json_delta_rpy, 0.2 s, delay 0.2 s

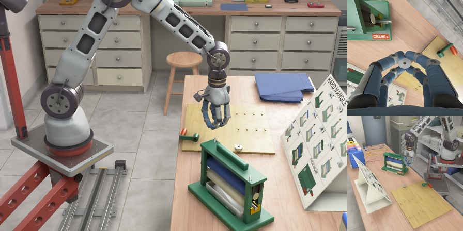R 592 -426 183, 0 0 -100, 30 95 0, 1, tips 19 -9 146, 18 8 146, -18 8 145, -18 -8 146. Base. Camera -551 -1165 947, 68 55 -47, 63 -78 -1

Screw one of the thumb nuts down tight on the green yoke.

{"arm": {"position": {"x": -23.0, "y": -16.6, "z": 17.1}, "rotation": {"roll": 0.0, "pitch": -0.2, "yaw": 8.3}, "grip": 0.00, "index": {"index_x": 0.0, "index_y": -3.4, "index_z": -1.1}, "middle": {"middle_x": 0.0, "middle_y": -2.6, "middle_z": -1.1}, "ring": {"ring_x": 0.0, "ring_y": 3.4, "ring_z": -1.0}}}
